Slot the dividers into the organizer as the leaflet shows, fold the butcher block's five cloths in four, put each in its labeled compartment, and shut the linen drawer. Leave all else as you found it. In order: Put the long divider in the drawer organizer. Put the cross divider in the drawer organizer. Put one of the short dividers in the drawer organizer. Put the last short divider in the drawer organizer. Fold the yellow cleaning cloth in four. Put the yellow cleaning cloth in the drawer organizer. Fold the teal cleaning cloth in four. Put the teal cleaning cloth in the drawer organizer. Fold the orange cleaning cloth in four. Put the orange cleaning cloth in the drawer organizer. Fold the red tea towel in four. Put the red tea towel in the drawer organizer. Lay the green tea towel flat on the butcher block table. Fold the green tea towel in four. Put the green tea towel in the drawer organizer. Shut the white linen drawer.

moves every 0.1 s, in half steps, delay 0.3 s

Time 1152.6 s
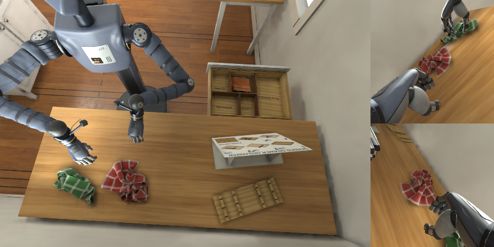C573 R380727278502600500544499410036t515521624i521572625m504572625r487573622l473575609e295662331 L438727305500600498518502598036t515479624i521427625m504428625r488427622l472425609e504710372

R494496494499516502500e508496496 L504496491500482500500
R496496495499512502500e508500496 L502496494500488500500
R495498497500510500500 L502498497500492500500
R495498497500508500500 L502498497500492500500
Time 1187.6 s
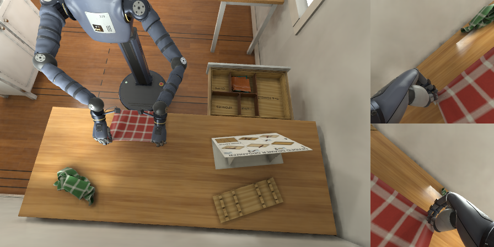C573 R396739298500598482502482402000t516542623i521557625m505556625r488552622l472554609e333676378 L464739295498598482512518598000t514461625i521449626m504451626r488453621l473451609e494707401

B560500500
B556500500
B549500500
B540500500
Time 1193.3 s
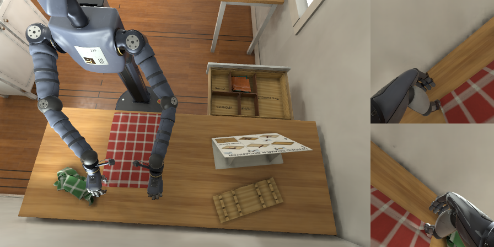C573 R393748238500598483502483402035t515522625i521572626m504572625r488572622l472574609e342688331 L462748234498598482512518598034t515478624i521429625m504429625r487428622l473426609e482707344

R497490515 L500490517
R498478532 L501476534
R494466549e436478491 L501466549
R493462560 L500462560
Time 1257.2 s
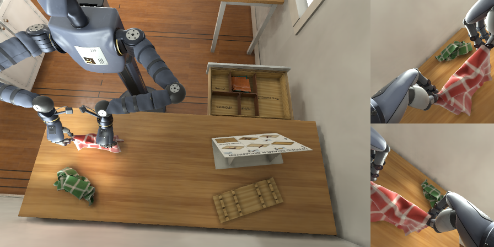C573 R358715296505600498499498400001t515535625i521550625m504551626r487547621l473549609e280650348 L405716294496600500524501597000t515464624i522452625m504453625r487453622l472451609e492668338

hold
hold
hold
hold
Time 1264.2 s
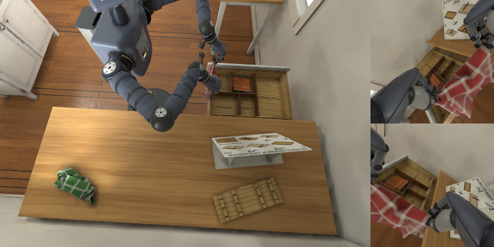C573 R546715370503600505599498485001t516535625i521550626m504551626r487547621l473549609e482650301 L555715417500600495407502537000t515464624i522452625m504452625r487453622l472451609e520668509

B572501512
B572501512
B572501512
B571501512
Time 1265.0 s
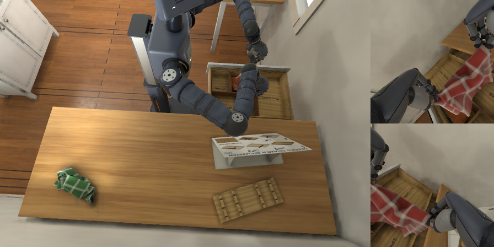C573 R609715370503600505600498492001t516535625i521550626m504551626r487547621l473549609e549650296 L614716418500600496405501530000t515464624i522452625m504452625r487453622l472451609e572668507

B554500511
B548501511
B542500508
B536500505
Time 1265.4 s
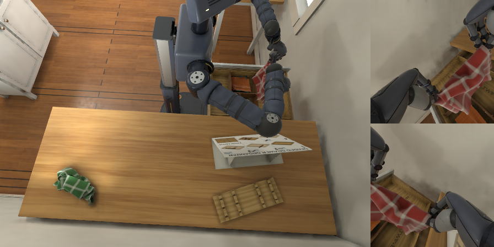C573 R640715372502600505600498495001t516535625i521550626m504551626r487547621l473549609e586650296 L644716419500600496404501526000t515464624i522452625m504452625r487453622l472451609e601668508

B529500504
B522500505
B514500503
B507500502
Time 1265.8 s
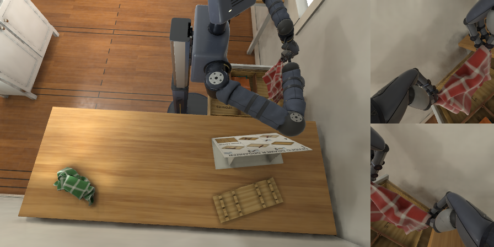C573 R657715374502600505600498497001t516535625i521550626m504551626r487547621l473549609e604650296 L659716421500600495403501525000t515464624i522452625m504452625r487453622l472451609e615668508

hold
hold
hold
hold
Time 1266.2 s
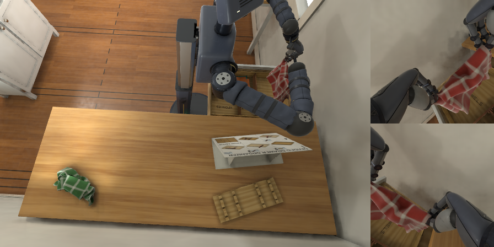C573 R661715374502600505600498498001t516535625i521550626m504551626r487547621l473549609e609650297 L663716421500600495403501524000t515464624i522452625m504452625r487453622l472451609e618668509

hold
hold
hold
hold
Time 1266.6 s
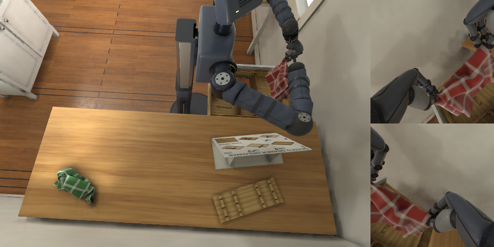C573 R660715374502600505600498498001t516535625i521550626m504551626r487547621l473549609e609650297 L663715421500600496403502524000t515464624i522452625m504452625r487453622l472451609e618668509

hold
hold
hold
hold
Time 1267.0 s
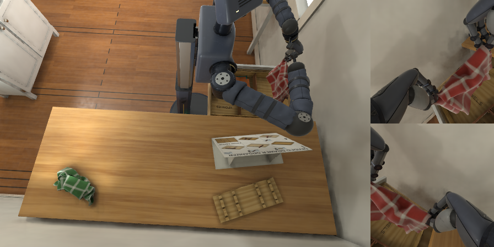C573 R660715374502600505600498498001t516535625i521550626m504551626r487547621l473549609e609650297 L662715421500600496403502524000t515464624i522452625m504452625r487453622l472451609e618668509

hold
hold
hold
hold
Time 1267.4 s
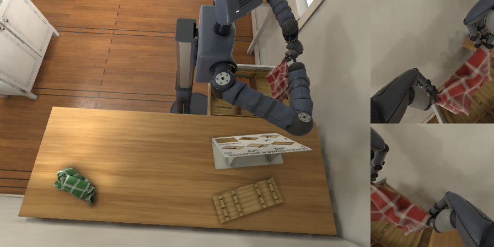C573 R660715374502600505600498498001t516535625i521550626m504551626r487547621l473549609e609650297 L662715421500600496403502524000t515464624i522452625m504452625r487453622l472451609e618668509

hold
hold
hold
hold
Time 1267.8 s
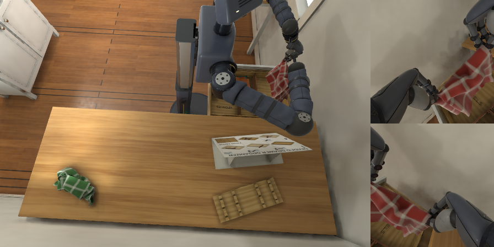C573 R660715374502600505600498498001t516535625i521550626m504551626r487547621l473549609e609650297 L663716421500600496403501524000t515464624i522452625m504452625r487453622l472451609e618668509

hold
hold
hold
hold
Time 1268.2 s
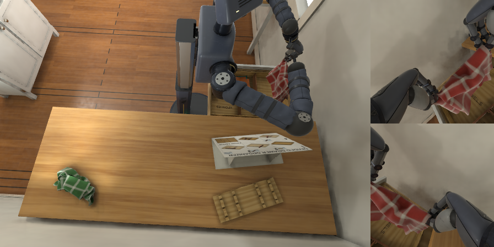C573 R660715374502600505600498498001t516535625i521550626m504551626r487547621l473549609e609650297 L663715421500600496403502524000t515464624i522452625m504452625r487453622l472451609e618668509

hold
hold
hold
hold
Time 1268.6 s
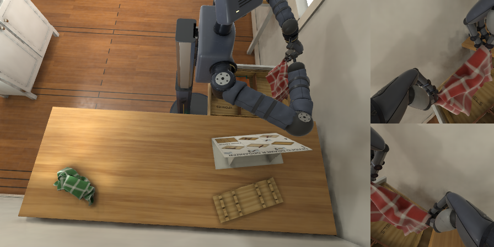C573 R660715374502600505600498498001t516535625i521550626m504551626r487547621l473549609e609650297 L663715421500600496403502524000t515464624i522452625m504452625r487453622l472451609e618668509

hold
R507500500499500497500 L507500500499500497500
R514502500499500494500 L514502500499500494500
R523504498500500493500 L523504501497500493500
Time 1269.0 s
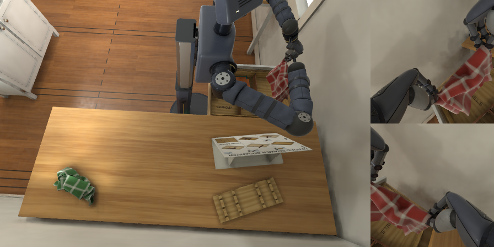C573 R660715374502600505600498498001t516535625i521550626m504551626r487547621l473549609e609650297 L663715421500600496403502524000t515464624i522452625m504452625r487453622l472451609e618668509

R530504498500500493500 L532504500497500493500
R538504497500502493500 L539504500498500492500
R545506497500502493500 L546504500498500492500
R555506496500500493500e511506512 L555506501499500494500
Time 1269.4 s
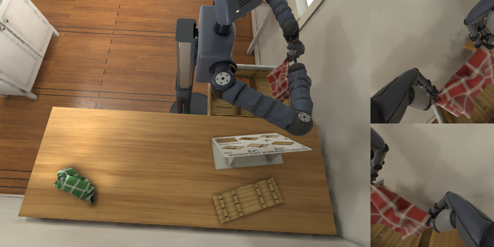C573 R664716374506600505600494498001t516535625i521550626m504551626r487547621l473549609e609650297 L666716421504600494403505524000t515464624i522452625m504452625r487453622l472451609e618669509

R562506498500500493500e513506516 L563508499499500494500
R564508497500500493500e513508516 L566508499498500492500
R565510496500502493500e517516521 L565510500498500492500
R565510496501502491500e515512520 L565510500498500492500
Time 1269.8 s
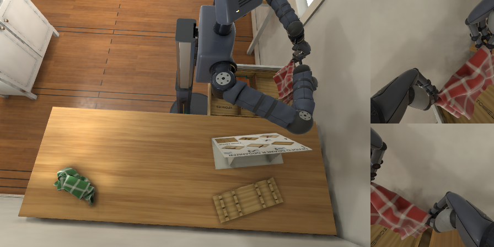C573 R675717373511599505599489497001t516535625i521550626m504551626r487547621l473549609e612652299 L677717421509599493403510524000t515464624i522452625m504452625r487453622l472451609e619670507

R564512497501500491500 L565512500498498492500
R563516496498500492500 L563516499498498492500
R563518496498500492500 L563518499497500493500e512512475
R564522497501500491500 L564520497497500493500e513506473
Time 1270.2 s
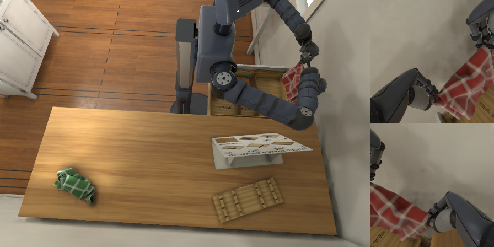C573 R691720372517598505599483497001t516535625i521550626m504551626r487547621l473549609e616655305 L694720421515599492404516524000t515464624i522452625m504452625r487453622l472451609e623673501

R562522498501502491500 L562522498498500492500
R556524499500502493500 L557524497498500492500
R552518499500500493500 L552520499498500492500
R544518499500500493500 L543518500498498492500
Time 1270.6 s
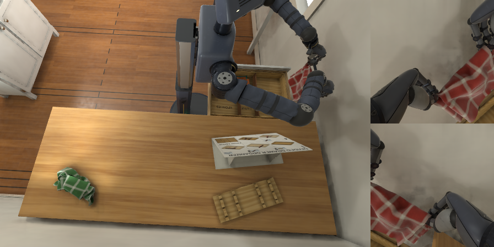C573 R703724372521598505598479497001t516535625i521550626m504551626r487547621l473549609e619659309 L706724421519598491405520523000t515464624i522452625m504452625r487453622l472451609e625674497

R537514498499500490500 L536514500498498492500
R528510497499500490500e509514516 L528512497498500492500
R523510498500500493500e507506514 L523508498498500492500
R518508498500502493500e504510512 L517506500497500493500e503506492
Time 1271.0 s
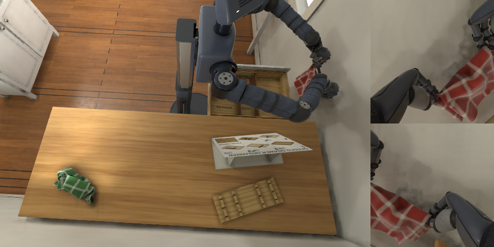C573 R715728372527596504596473496001t516535625i521550626m504551626r487547621l473549609e622666316 L717728420524596490406526523000t515464624i522452625m504452625r487453622l472451609e628679490

R514506500500502493500 L516506501497500493500
R509502501
hold
hold
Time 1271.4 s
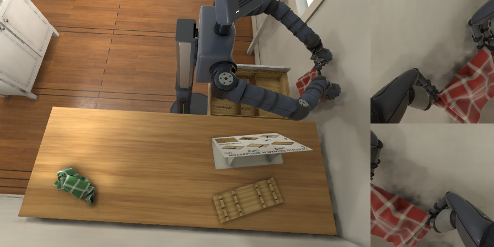C573 R719730371532595504595469496001t516535625i521551626m504551626r487547621l473549609e623667318 L722730420529595489407531522000t515464624i522452625m504452625r487453622l472451609e628680488

hold
L500500500
hold
hold
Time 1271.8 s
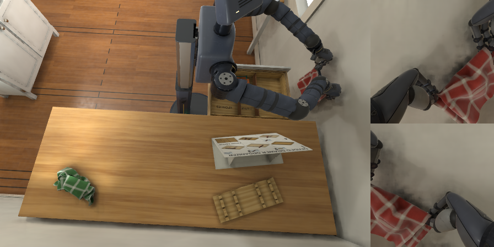C573 R720730371533594504594467496001t516535625i521551626m504551626r487547621l473549609e623668319 L722730420530595488408532522000t515464624i522452625m504452625r487453622l472451609e628681487

hold
hold
hold
hold
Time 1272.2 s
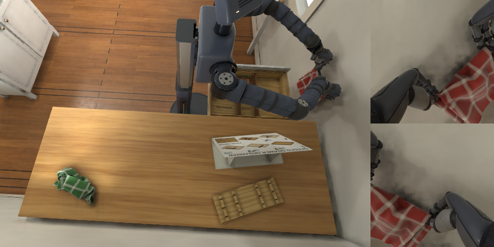C573 R720730371533594504594467496001t516535625i521551626m504551626r487547621l473549609e623668319 L723730420530595488408532522000t515464624i522452625m504452625r487453622l472451609e628681487

hold
hold
hold
hold
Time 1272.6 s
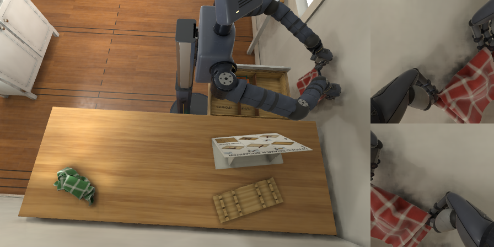C573 R720730371533594504594467496001t516535625i521551626m504551626r487547621l473549609e623668319 L723730420530595488408532522000t515464624i522452625m504452625r487453622l472451609e628681487

hold
hold
hold
hold
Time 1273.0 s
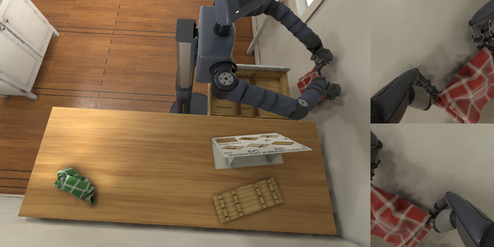C573 R720730371533594504594467496001t516535625i521551626m504551626r487547621l473549609e623668319 L723730420530595488408532522000t515464624i522452625m504452625r487453622l472451609e628681487

hold
R500506500 L500508500
R498516499 L499516502
R497526501 L497526501
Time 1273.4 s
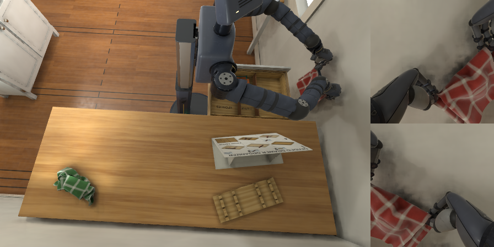C573 R720730371533594504594467496001t516535625i521551626m504551626r487547621l473549609e623668319 L723730420530595488408532522000t515464624i522452625m504452625r487453622l472451609e628681487

R500532500 L498530499
R499540502 L498540499
R497548501 L497548501
R497552501e499530509 L497552501
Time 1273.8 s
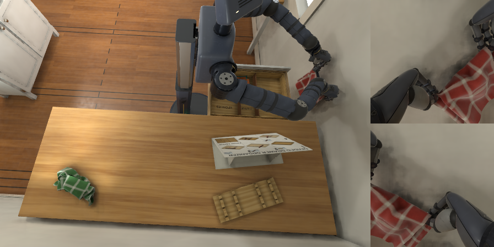C573 R720734371533594504594467496001t516535625i521551626m504551626r487547621l473549609e623670319 L722734420530595488408532522000t515464624i522452625m504452625r487453622l472451609e628683487

R497552501e499528512 L497554501
R496552499e499530512 L497554501
R493552500e498532511 L494552501
R487550501e493532503 L486548500
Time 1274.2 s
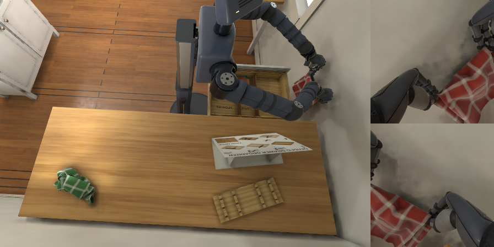C573 R719744371533594504594468496001t516535625i521551626m504551626r487547621l473549609e624676321 L722744420530595488408532522000t515464624i522452625m504452625r487453622l472451609e627688485

R479544503e494528498 L479544503
R470538502 L471540504
R463534504 L463534504
R457532503 L457530503
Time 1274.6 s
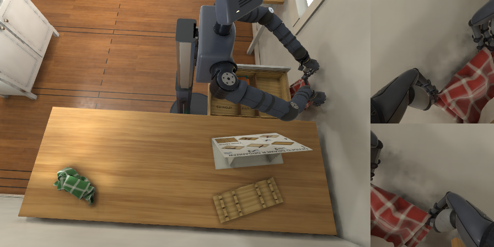C573 R718755371533594504594468496001t516535625i521551626m504551626r487547621l473549609e623683323 L720755420530595488408532522000t515464624i522452625m504452625r487453622l472451609e626694483

R455528503 L455528503
R452528504501500503500 L452528504501500503500e480516525
R452524504500500507500 L452526504501500506500e487506523
R452522504501498510500e494498484 L452524504502500508500
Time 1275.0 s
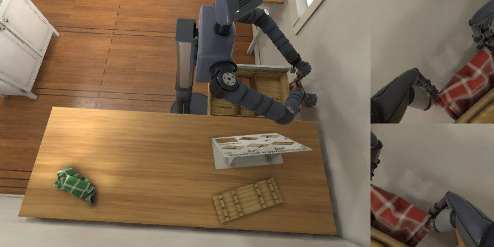C573 R708763372533594504594467496001t516535625i521551626m504551626r487547621l473549609e620689318 L711763421530595488408532522000t515464624i522452625m504452625r487453622l472451609e621702488

R450522503501498510500e494498484 L451522505503500509500
R450520503499500509500e493500486 L449518504503500509500
R449518504499500509500e493502486 L447518503503500509500
R449516504501500510500e491502484 L447518503501500510500
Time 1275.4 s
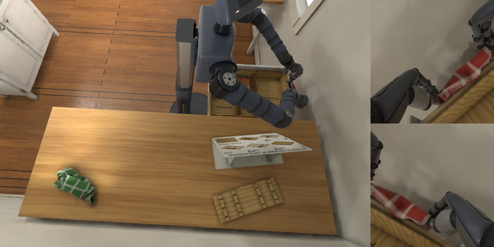C573 R698768373527596505596473496001t516535625i521551626m504551626r487547621l473549609e618690315 L700769422525596489406527523000t515464624i522452625m504452625r487453622l472451609e618703493

R447518503501500510500e491504484 L449518504501502510500
R449520504501498510500e492504487 L452518504503502509500
R450522503501498510500e494506491 L450522503503500509500
R453524502501500510500 L453524502503500509500
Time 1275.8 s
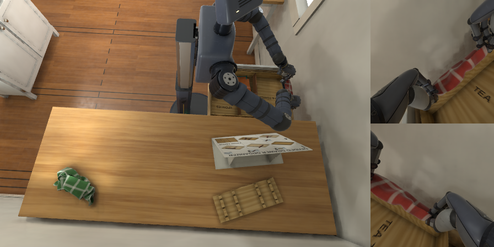C573 R688772374522598505598478496001t516535625i521550626m504551626r487547621l473549609e617690312 L690772423520598490405521523000t515464624i522452625m504452625r487453622l472451609e616704496

R453528502501500510500 L453528502503500509500
R455528503501500510500 L455528503502500508500
R455528503499500509500 L455530503502500508500
R455530503499498509500e494512498 L456530501503500509500
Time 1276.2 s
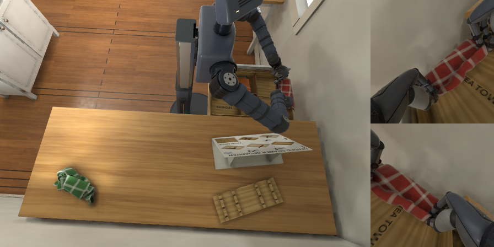C573 R677777375515599505599485496001t516535625i521550626m504551626r487547621l473549609e615692310 L680777423513599493404514524000t515464624i522452625m504452625r487453622l472451609e613705499

R456530501501498510500e496510499 L456530501502502511500
R456530501501500510500e494512498 L456528501502502508500
R456530501502500508500e492514497 L456528501502500508500
R462524503500500507500 L460526502502500508500
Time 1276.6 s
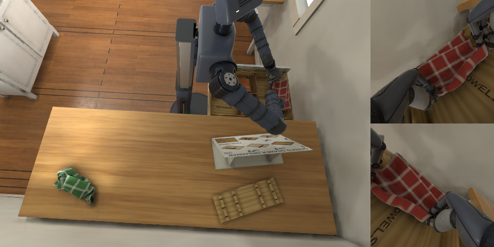C573 R667783375508600505600492497001t516535625i521550626m504551626r487547621l473549609e613695309 L670784424506600494403508524000t515464624i522452625m504452625r487453622l472451609e610708501

R470518502499500509500 L469520503503500509500
R474516502501498510500 L476516500503500509500
R480514501501498510500 L481512499502500508500
R484510502 L483510500
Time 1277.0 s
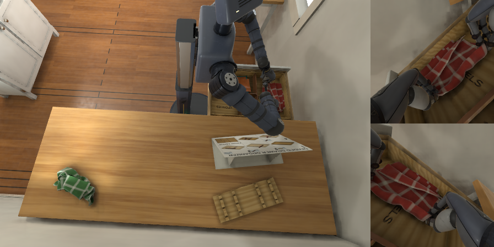C573 R658789376502600505600498497001t516535625i521550626m504551626r487547621l473549609e612698308 L661789425500600496403501524000t515464624i522452625m504452625r487453622l472451609e608710502

R487508501 L486508500
R490504501
hold
L500500500
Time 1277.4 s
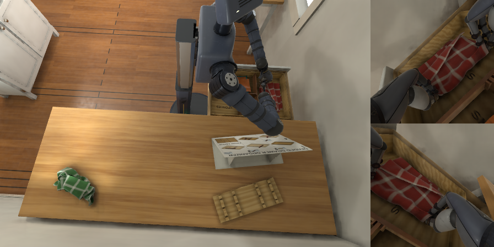C573 R654792376497600505600503498001t516535625i521550626m504551626r487547621l473549609e611699308 L657792425496600497403496524000t515464624i522452625m504452625r487453622l472451609e607711502

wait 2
R503492499501500498500 L502492501
R504484501499500497500 L504484501499500497500
R507476500499500497500 L507476500
R510470499501500496500 L510470499499500497500e507482507
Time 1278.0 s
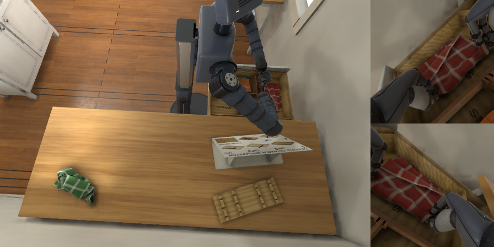C573 R653792376497600505600503498001t516535625i521550626m504551626r487547621l473549609e611699308 L656792425496600497403497524000t515464624i522452625m504452625r487453622l472451609e607712502

R513462499501502496500 L513460499498500496500e511478509
R516456498501502496500e507474493 L514456500499500494500
R517452500499500497500e509470494 L517454500
R520454499499500497500e507470493 L520454499499500497500
